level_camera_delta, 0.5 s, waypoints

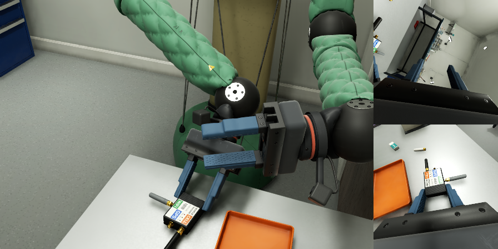R 15 533 495, -41 62 -67, -86 0 52, 49. L 36 345 416, -99 10 -5, -8 -97 -23, 60. Camera 552, 0 59 81, 100 0 0

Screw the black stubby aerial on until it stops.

R499501500501500500523 L499500500500502500500
